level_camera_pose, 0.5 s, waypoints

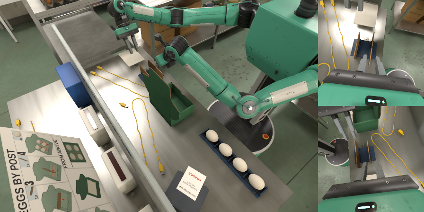R -141 581 787, 33 81 -48, -82 0 -57, 25. L -3 614 712, -32 82 48, 82 -1 57, 25. Base. Camera 726, -2 81 59, 100 2 0
R465645447533581452418500443025 L499654428468582548582499557025 B500500500

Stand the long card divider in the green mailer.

L499669430
